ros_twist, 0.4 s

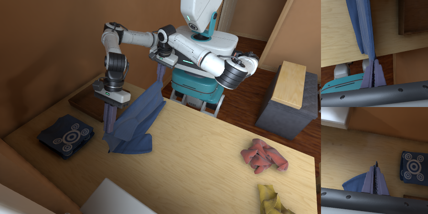R 642 -135 173, 43 0 -90, 1 -100 1, 6. L 250 -131 172, -11 -19 -97, 1 -98 19, 4. Base. Camera 880 241 690, -61 -36 -71, -51 86 0

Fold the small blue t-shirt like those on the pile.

right_twist: {linear: {x: 0.001, y: -0.001, z: -0.029}, angular: {x: 0.00, y: 0.00, z: 0.00}}
right_gripper: {position: 0.007}
left_twist: {linear: {x: 0.000, y: -0.001, z: -0.030}, angular: {x: -0.19, y: 0.00, z: 0.02}}
left_gripper: {position: 0.001}
cmd_vel: {linear: {x: 0.000, y: 0.000}, angular: {z: 0.000}}
